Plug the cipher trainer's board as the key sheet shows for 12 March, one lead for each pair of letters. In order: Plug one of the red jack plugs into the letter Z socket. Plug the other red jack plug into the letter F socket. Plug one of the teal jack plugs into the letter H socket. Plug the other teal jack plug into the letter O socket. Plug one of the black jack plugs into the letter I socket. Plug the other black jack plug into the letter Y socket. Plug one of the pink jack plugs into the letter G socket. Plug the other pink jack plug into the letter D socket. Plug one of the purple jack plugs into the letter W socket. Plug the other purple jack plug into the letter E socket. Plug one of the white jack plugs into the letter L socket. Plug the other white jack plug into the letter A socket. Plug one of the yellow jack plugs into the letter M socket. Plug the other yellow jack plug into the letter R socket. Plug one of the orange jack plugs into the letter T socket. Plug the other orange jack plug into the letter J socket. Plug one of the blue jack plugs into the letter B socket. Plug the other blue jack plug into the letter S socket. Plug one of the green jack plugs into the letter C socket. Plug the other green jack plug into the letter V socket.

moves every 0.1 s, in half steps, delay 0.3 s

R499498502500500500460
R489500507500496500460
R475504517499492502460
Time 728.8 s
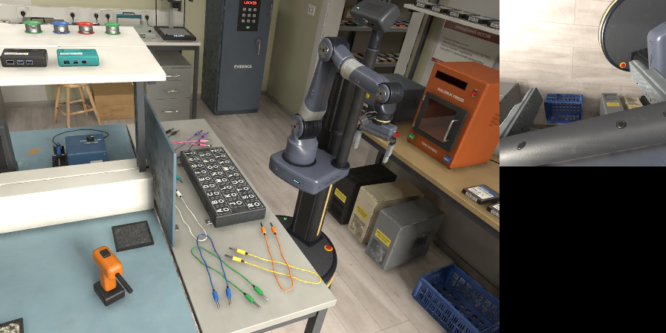C531 R628661559500600501428499570110e593591635

R455506531500486504460
R440510540500480507460
R427512549499476509460
R419514555499472509460
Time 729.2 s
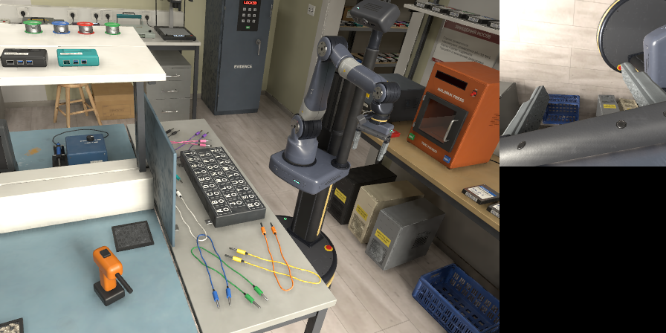C531 R625662561498600501425498567087e592590637

R413516557499472509468
R411516556499474509500
R410516557499476509500
R410514557496480510500
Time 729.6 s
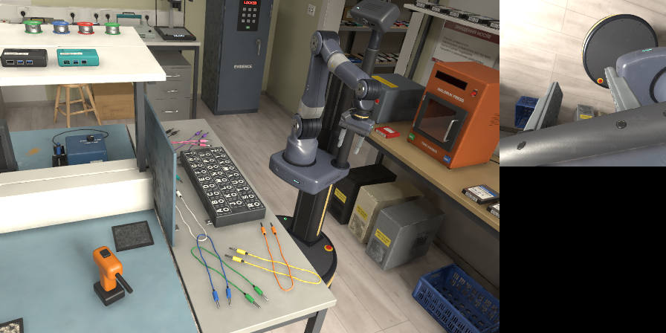C531 R611664571493600500416495553055e586589649

R410514557498482511500
R411514556498484511500
R410516554500488512500
R409516552500494512500
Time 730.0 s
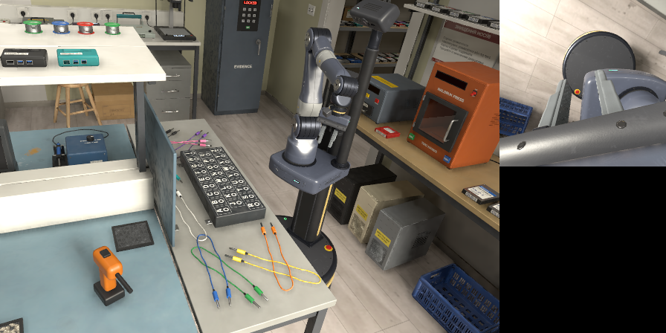C531 R590668585487599496407489536032e582590666

R406514552504498512500
R406514552507500511500
R406514552509504512500
R406514552513506510500
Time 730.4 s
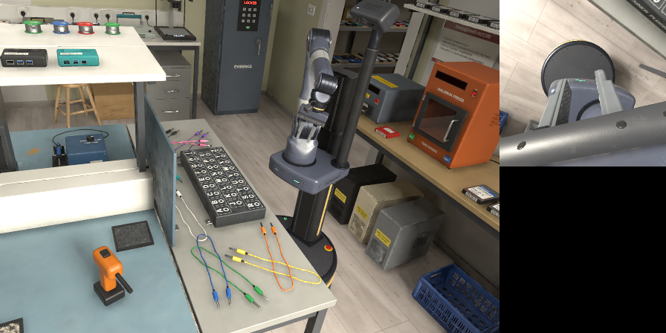C531 R574671596481598495406483529032e586594681

R406514550516506508500
R404514549518508504500
R402512547520508503500
R403512546522506499500
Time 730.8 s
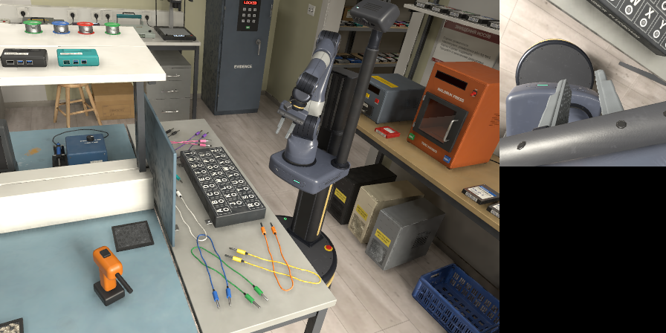C531 R552675609474596503408474529032e598596683

R403512546523502498500
R402514545521500497500
R402512545519496496500
R403512543516494493500
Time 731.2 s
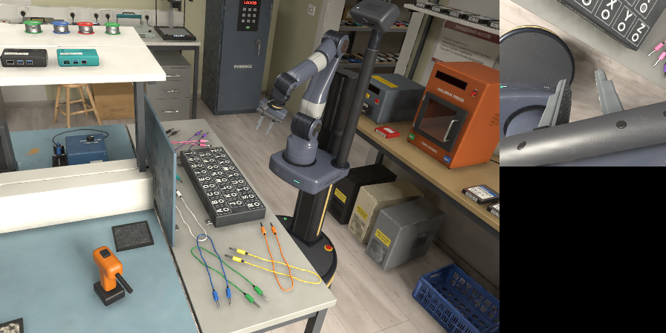C531 R532678620475595518409471528032e601592669

R401514542516492493500
R402514540516490493500
R400512539513486494500
R400512539513484494500
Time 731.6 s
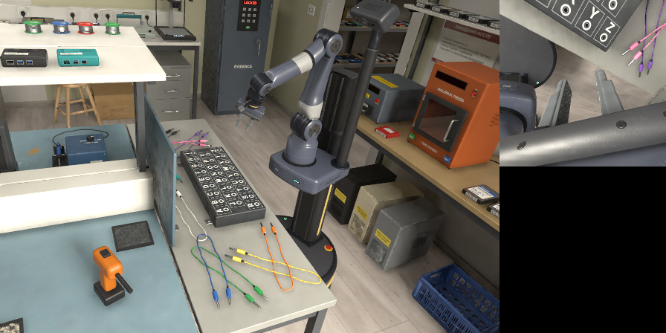C531 R514681629479594528407472522032e590589654

R400512539513482494500
R401514538512482496500
R401514538512480496500
R400514536512478496500
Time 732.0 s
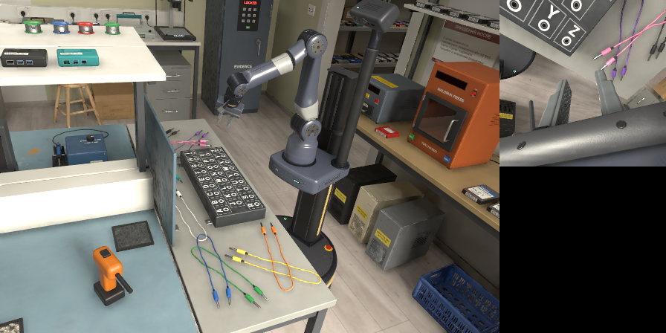C531 R491684639481591536403477508032e574590646

R397514537511476497500
R400514536511476497500
R400514536513476498500
R401516535513476498500
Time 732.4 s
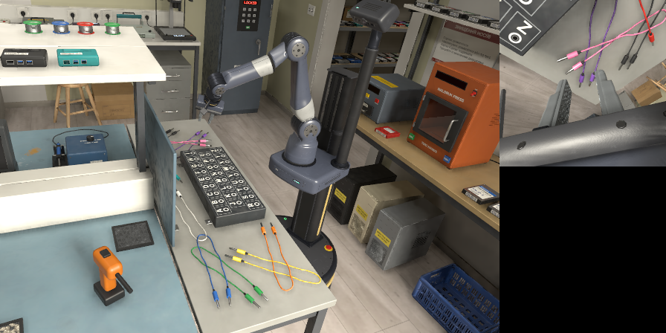C531 R470687648480589541402482491032e557594643

R398516535513474498500
R399516534514474500500
R399518534515474498500
R400520532515474498500
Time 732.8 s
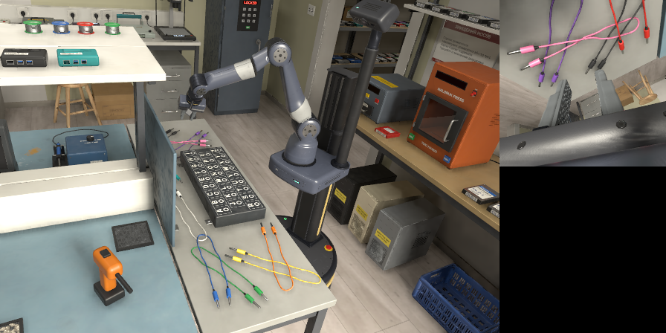C531 R449691657474586544405486471032e541601643

R406520531514476500500
R418516526513478501500
R433516520511482502500
R454512514508488503500
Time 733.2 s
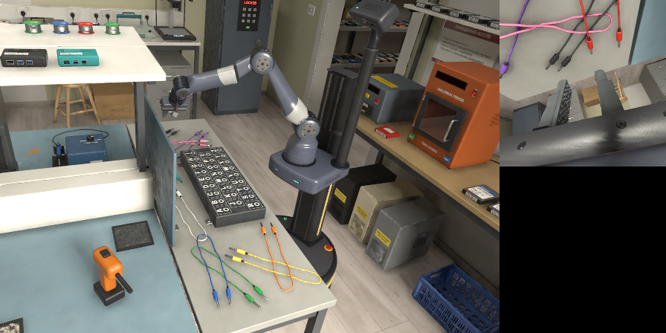C531 R428695665468582548412493453032e526612644

R473506509506492501500
hold
hold
hold
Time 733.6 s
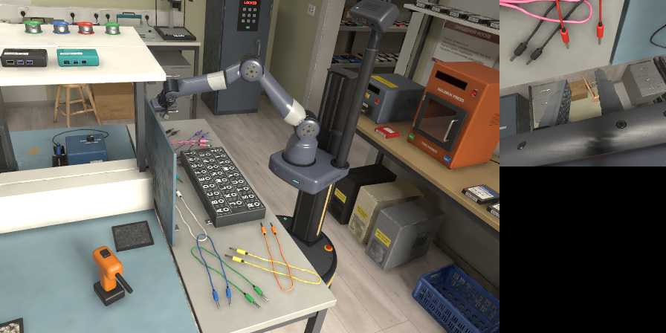C531 R415698669463578549418497442032e517621645

hold
hold
R503498499
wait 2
R500500500
R494510501502500501500
R487522502503500502500
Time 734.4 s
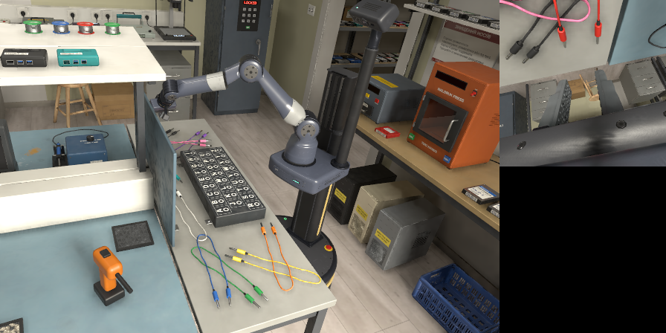C531 R415698669462578550419498441032e516621645

R477536502508498503500
R469546504510496504500
R465558504510496506500
R462562505510496506500
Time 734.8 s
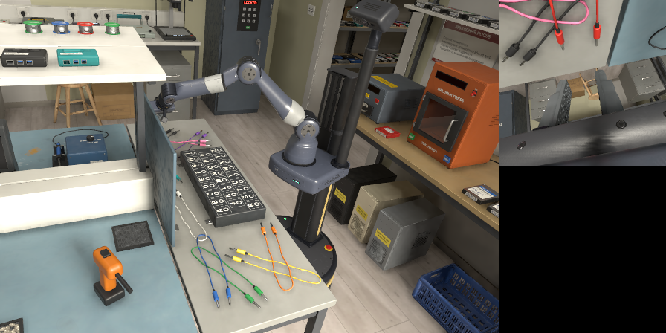C531 R412702669461577551419498441032e514624645

R463558503510496506500
R467550503507496507500
R477536502506496506500
R487524502
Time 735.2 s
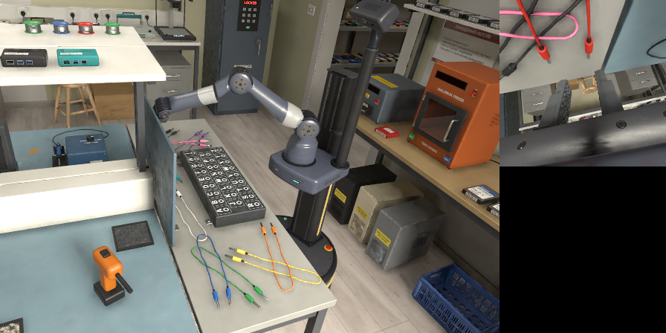C531 R404715671457571556421500439032e507635644

R493510500502498504500
hold
hold
hold
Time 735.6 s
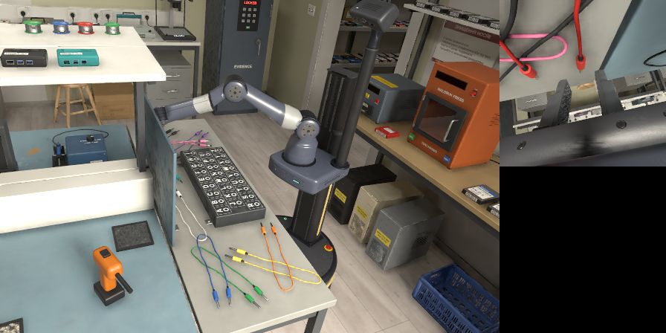C531 R399722671454568557422500437032e502644643

hold
hold
hold
R503498502
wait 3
R493512512
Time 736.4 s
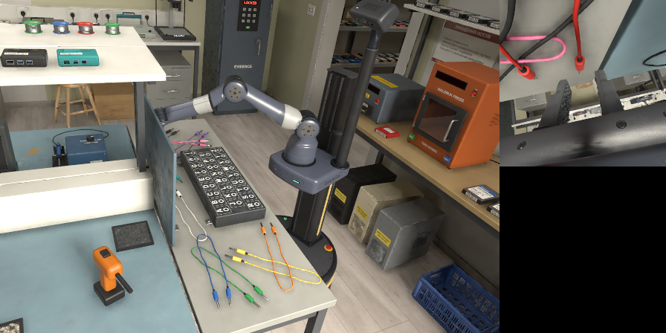C531 R399722671453567558423500437032e502644643

R484526523
R482532524
R484528518500502500500
R490524513
R495518508500500500500
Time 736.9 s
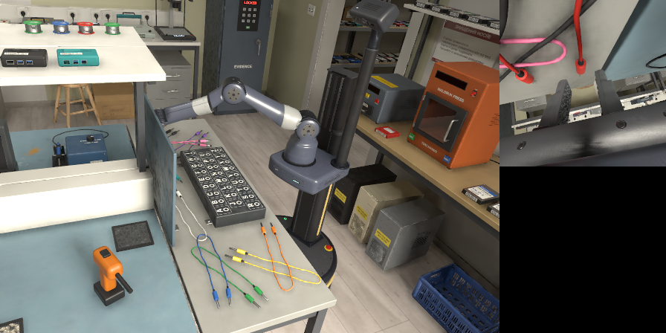C531 R397725674453567558422500437032e501648645

R498506503
R499502502
hold
hold
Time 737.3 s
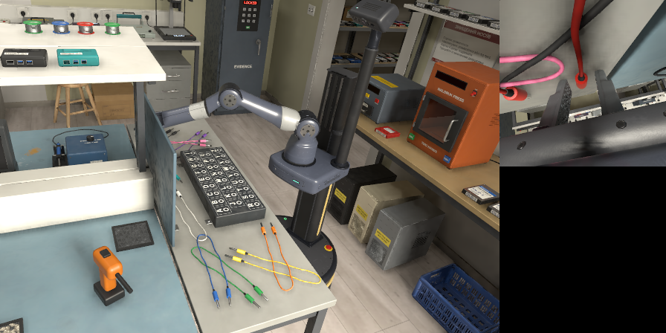C531 R395731677454567558422500437032e498654646

R502502501500500500468
hold
hold
R498502499
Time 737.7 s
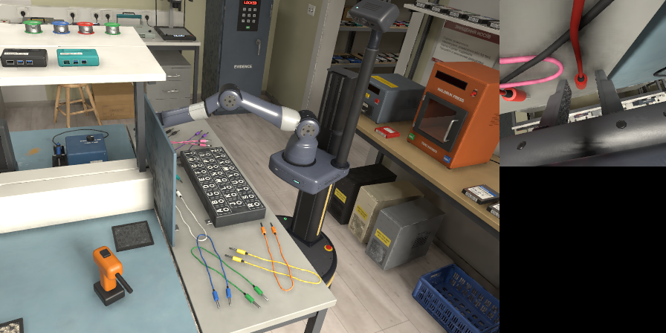C531 R395731677454567558422500437032e498655646

hold
hold
R500500500
R502484501499498502500
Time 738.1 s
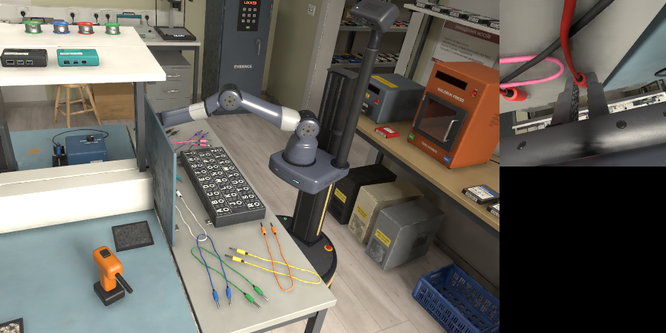C531 R395731677454567559422501438013e498655646

R503464502498500503500
R511436505495502504500
R520422505491504504500
R537412509485506502500
R554416512479510499500
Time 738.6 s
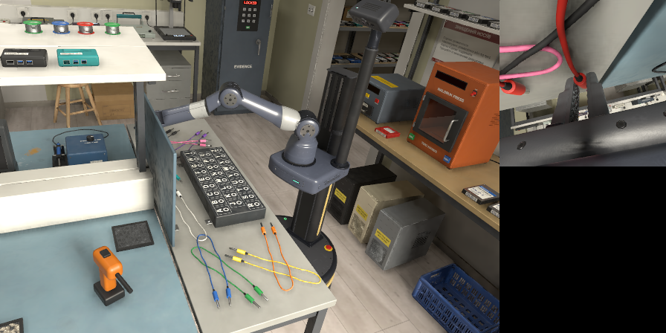C531 R395728677453567558422499437013e499652646

R570426513474512496500
R579444509469514493500
R588458506466514491500
R593472499464514489500
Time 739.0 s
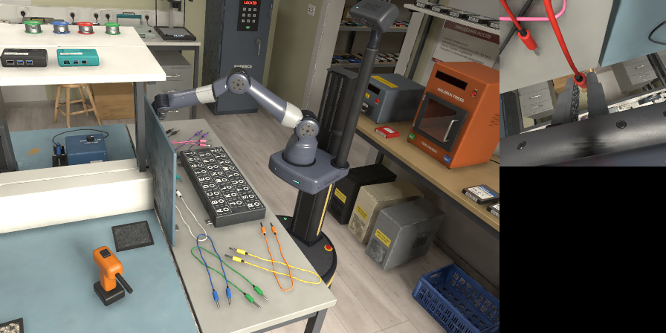C531 R402710679454572553419491442013e507634649

R591484493467514489500
R590490488467514489500
R588494484464512489500
R588496479464512489500
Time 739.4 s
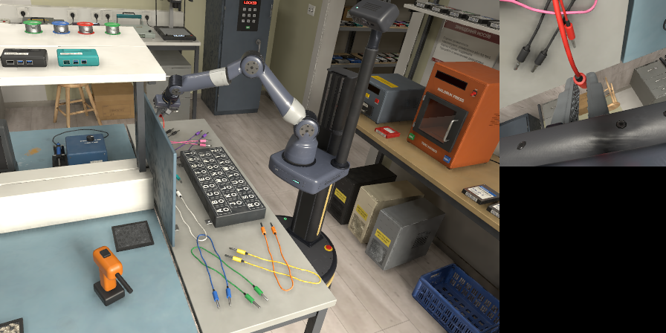C531 R420701679463585538413483453013e520617653

R587500474464514489500
R585502470464514489500
R583502469466514491500
R579502467466512491500
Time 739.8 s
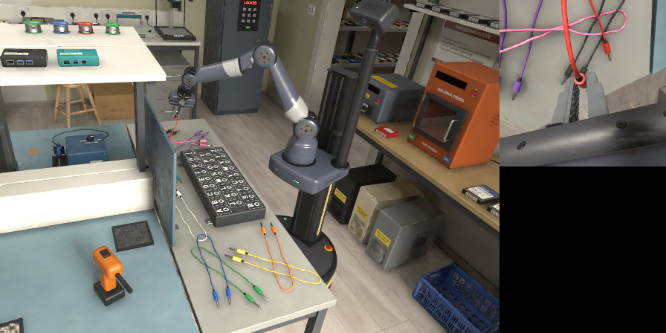C531 R439699676471594518408478467013e531607656

R574502464465512492500
R573502463465514492500
R571502462466516493500
R566502461466516493500
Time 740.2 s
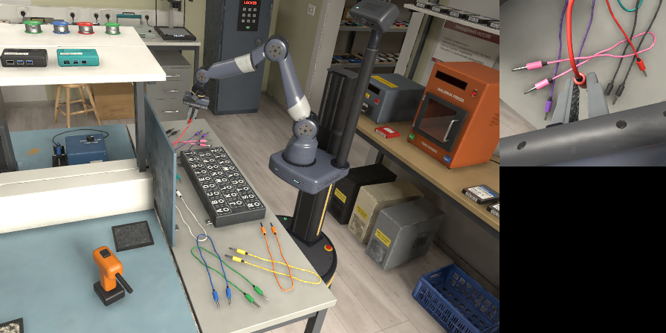C531 R456700668478597496404477483013e542600658

R561502463466516493500
R559504461466516493500
R554504463468518494500
R551504463469518493500
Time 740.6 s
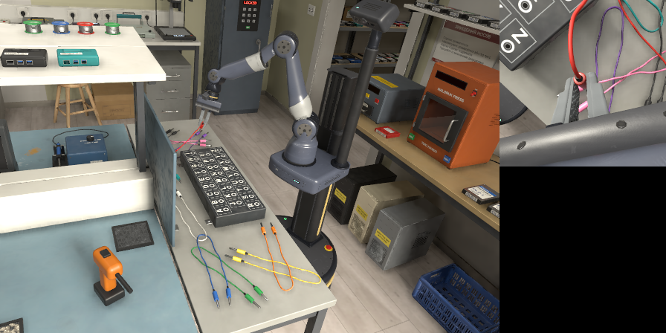C531 R471700660480594474402479500013e551596659

R547506466469518493500
R543510468469518493500
R537512474472518492500
R531512477478516491500
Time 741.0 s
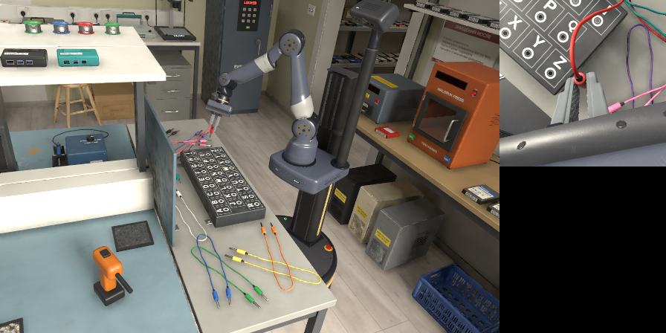C531 R481701652479587456403484516013e556594660

R521516485484512492500
R512516491490508494500
R505510496
R501502498498500499500
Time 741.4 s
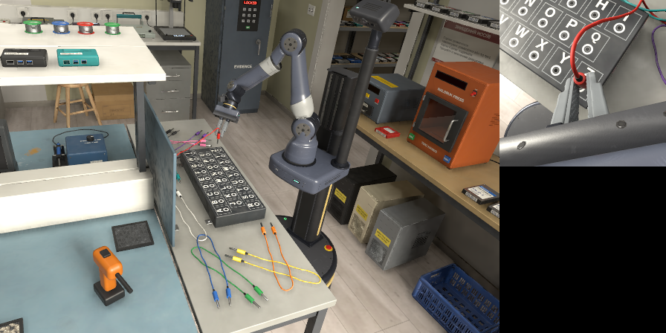C531 R491703645476577441406495533013e557594661

R501500498
hold
hold
hold
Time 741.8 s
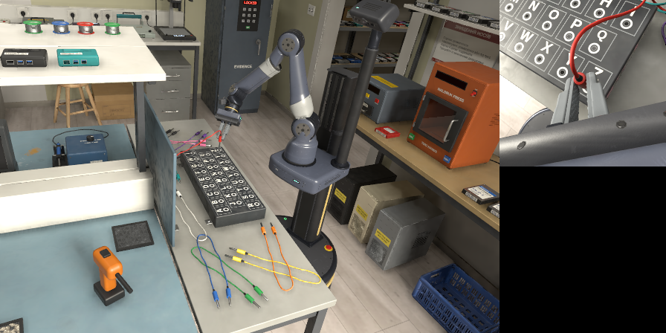C531 R492706643476574438407500536013e555595662

R500500500
R498502499
hold
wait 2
R501504498499500497500
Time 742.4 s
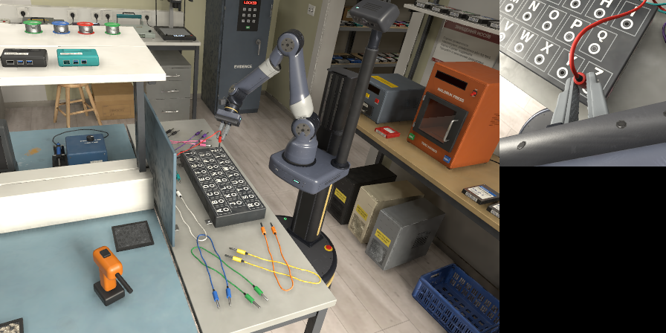C531 R492706643476574438407500536013e555595662

R501508498
R499510497
R501508498
R501510498
R500512500
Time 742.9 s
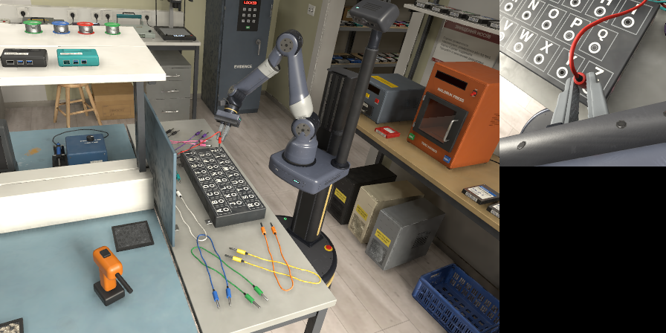C531 R492707643477574437407501536013e554596662

R500516500
R502516501
hold
R500502500
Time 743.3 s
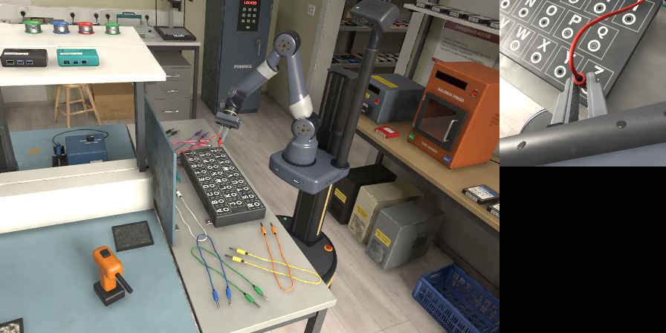C531 R492709643477574437407501536013e552596663

hold
hold
R500510500
R500518500
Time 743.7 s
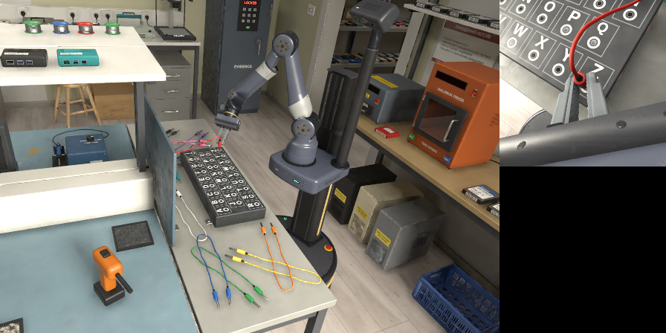C531 R492711643477574437407501536013e550597664

R500524500
R500524500
R500526500
R498530499
R498526499
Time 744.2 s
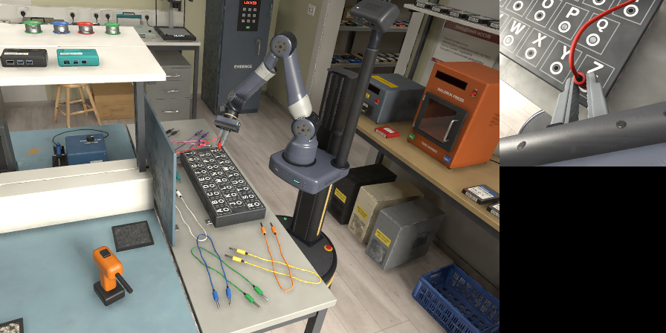C531 R492714643477574437407501536013e548598665

hold
R498518499
R498516499
R498510499
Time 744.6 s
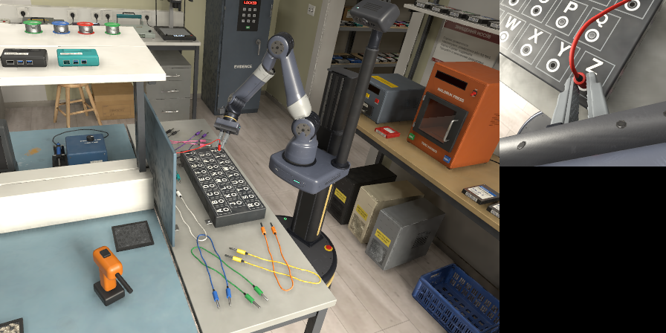C531 R492717643476573436407501536013e545600666

R500502500
R500498500
R500494500
hold
hold
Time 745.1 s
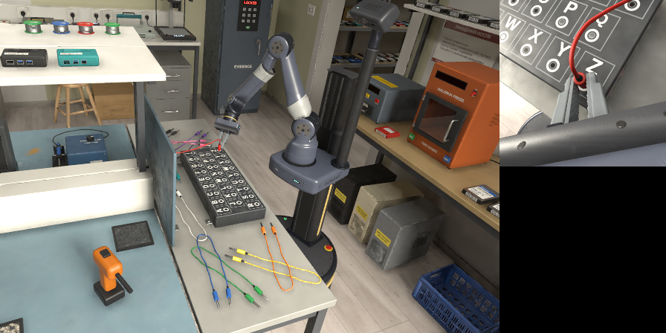C531 R492717643476573436407501536013e545600665

R500494500498500499514
hold
hold
hold
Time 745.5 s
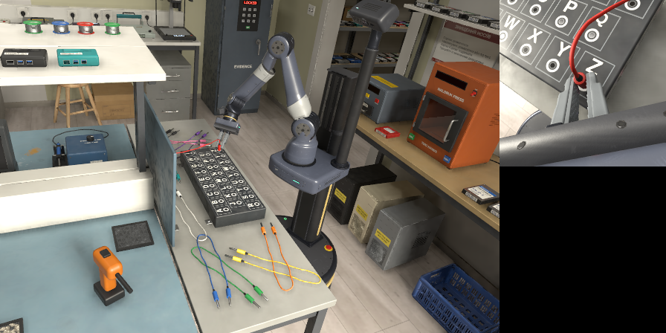C531 R492717643477575438407501536013e546599665

R503494507
R507482519
R510464530
R513446539500500500503
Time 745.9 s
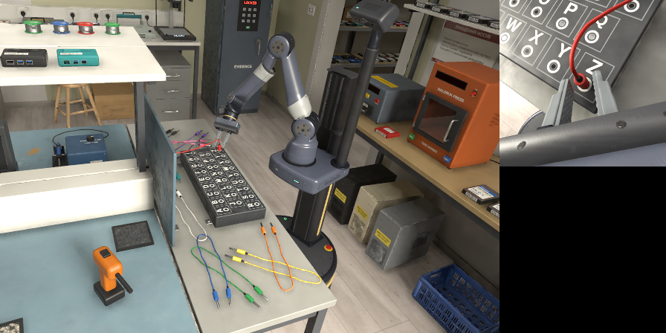C531 R492716643477574437407502536027e546599665

R517428544
R518416547
R510422541508496503500
R495440527517490506500
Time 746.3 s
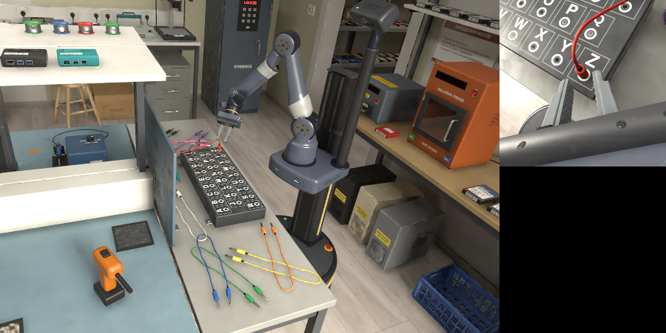C531 R494708649477574437407502536030e553596665

R482458517526486507500
R476474516530484505500
R472484518531482503500
R468490520534484502500
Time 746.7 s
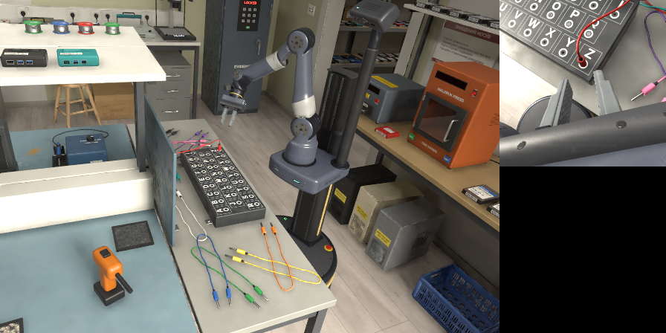C531 R496692657477577441406498533030e566592661

R466492521535486501500
R464492524533486500500
R461494525533488500500
R458496526535488501500
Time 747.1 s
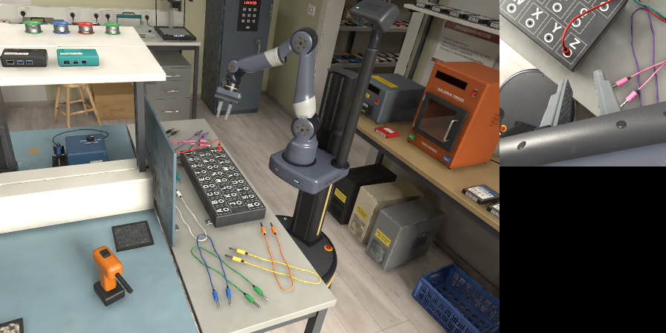C531 R490688662482589459402489519030e567591658

R456496525537490502500
R454498525536490503500
R449498525536490503500
R446498526534492502500
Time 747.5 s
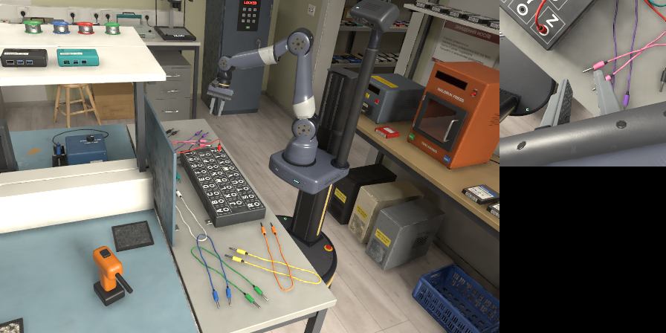C531 R483687666486597478401487508030e563592657

R445498525536492503500
R441498522536490506500
R438496520535490508500
R436496519535492508500
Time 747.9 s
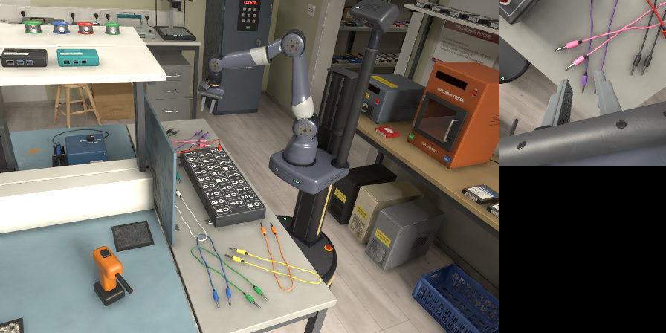C531 R472687672486599504401486496030e556594656

R433500517535492508500
R430502513535490508500
R426504508534488509500
R427508504534488509500
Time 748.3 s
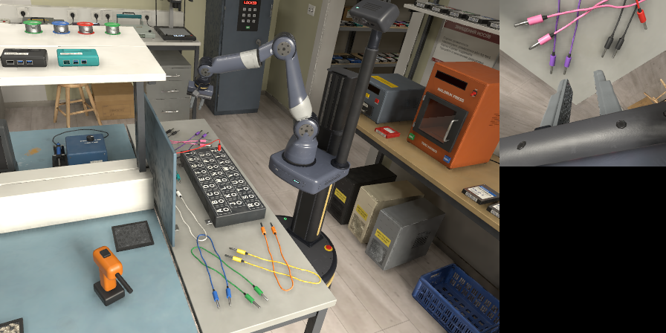C531 R457686678481593532402485484030e546598654

R423516502534488509500
R422526496534488509500
R424538493532486508500
R427554488531484507500
